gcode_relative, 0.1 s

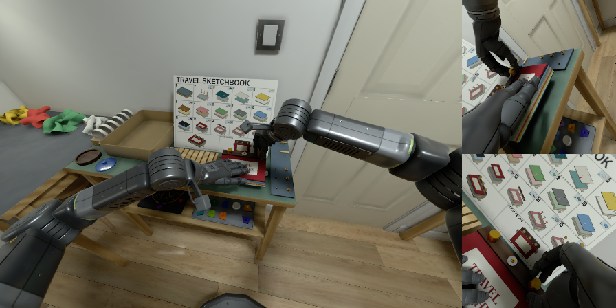R 588 -67 878, -1 4 -100, 98 19 0, 21, tips 15 28 125, 25 65 125, 6 64 125, -10 40 61, -22 40 55. L 453 55 832, 9 -8 -99, -67 73 -12, 30, tips 56 -104 75, 27 -143 96, 4 -153 102, -18 -145 98, -40 -123 85. Base. Head 4 33. Camera 171 6 1258, 73 6 -68, 7 -100 -1

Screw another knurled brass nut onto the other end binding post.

T1 G91 G1 X0.0 Y0.0 Z0.0 A-0.1 B-0.7 C9.4 S21.0
T1 M100 (index) -1.0 -0.2 0.0
T2 G91 G1 X0.0 Y0.0 Z0.0 A0.0 B0.0 C0.0 S14.7
